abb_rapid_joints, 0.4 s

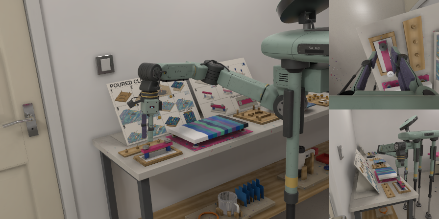R joints -22 111 -84 83 -73 91 32, 454 537 99, 1 13 -99, 97 -26 -3, 36. Torso joints 580. Base. Camera -660 1100 539, 83 -48 -26, -52 -85 -9
MoveAbsJ [-21.6,110.6,-83.7,83.0,-72.8,91.4,31.9], vmax, fine, tool0;
g_MoveTo 35.9;
Set_torso [580.3];
Set_base [0.0,0.0,0.0];

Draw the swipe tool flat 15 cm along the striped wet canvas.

MoveAbsJ [-11.9,107.6,-78.3,96.1,-77.1,83.5,24.4], vmax, fine, tool0;
Set_torso [581.3];
